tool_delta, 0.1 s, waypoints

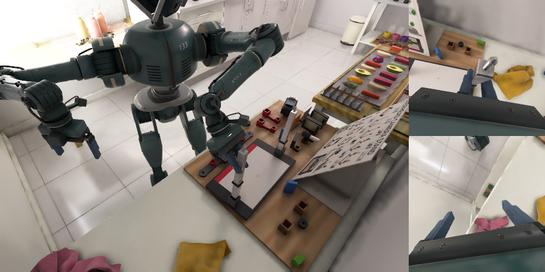R -385 526 447, 0 100 -1, 99 0 -12, 110. L 109 538 402, 49 74 -46, -69 0 -73, 19. Base. Camera 1544, 0 71 70, 100 0 0

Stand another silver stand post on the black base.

R500501500500500498500 L494500507500500500496 B500500500
